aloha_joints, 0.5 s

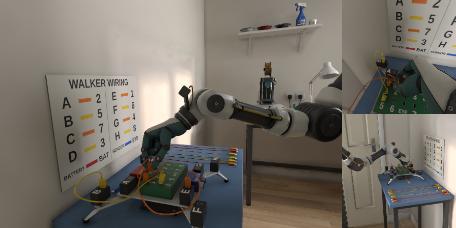R joints 35 3 75 6 -58 43, 681 -224 113, 33 46 -83, 84 -55 3, 0, tips 15 35 124, 16 57 125, 7 45 63, -10 43 56, -22 41 51. Torso joints 370. Base. Camera 694 277 324, -14 -98 -16, -99 15 -4
[0.608, 0.050, 1.304, 0.098, -1.013, 0.755, 0.00, 0.015, 0.035, 0.124, 0.016, 0.057, 0.125, 0.007, 0.045, 0.063, -0.010, 0.043, 0.056, -0.022, 0.041, 0.051, 0.370, 0.000, 0.000, 0.000]

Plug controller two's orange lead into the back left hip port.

[0.597, 0.059, 1.283, 0.124, -0.969, 0.726, 0.00, 0.020, 0.065, 0.110, 0.022, 0.028, 0.110, 0.007, 0.044, 0.063, -0.011, 0.044, 0.055, -0.022, 0.041, 0.051, 0.370, 0.000, 0.000, 0.000]
